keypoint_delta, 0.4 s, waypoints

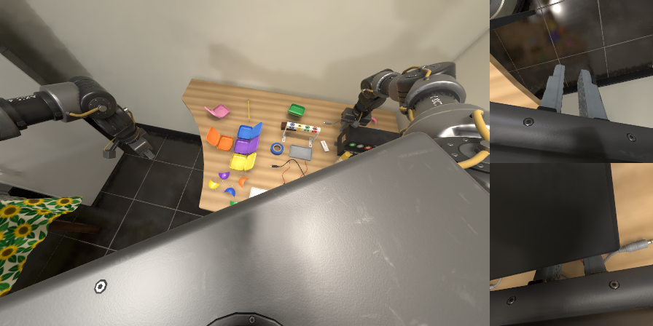R 510 724 541, 0 100 -1, -96 0 29, 22. L -377 601 331, 0 100 0, -75 0 66, 18. Base. Head -22 64. Camera 1531, 0 90 44, 100 0 0

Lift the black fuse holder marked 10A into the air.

R500520500501500501501500501 L500500500 B500500500 E500500
